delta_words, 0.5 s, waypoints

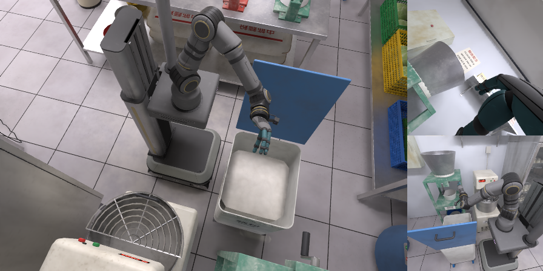R 182 723 283, -26 37 -89, 7 -92 -40, 81, tips 12 -10 103, 18 89 104, 4 90 105. Camera 1840, 1 91 42, 100 -1 0

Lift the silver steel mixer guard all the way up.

R left 159 down 111 near 86 tipnear 11 cw 6 tipleft 14t500500500i500500500m500500500
